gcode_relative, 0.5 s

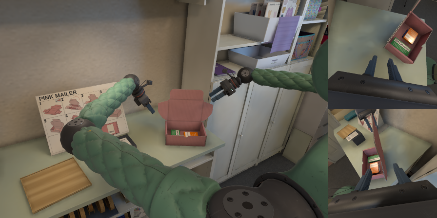R 855 -279 229, 30 71 -64, 91 -42 -4, 60. L 974 40 149, -4 -53 -85, -100 -1 5, 31. Base. Camera -66 473 782, 78 -39 -49, -42 -91 4

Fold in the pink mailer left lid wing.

T1 G91 G1 X0.2 Y-0.4 Z-0.2
T2 G91 G1 X48.9 Y-24.5 Z0.4 A-2.5 B-1.4 C-6.2 S30.5
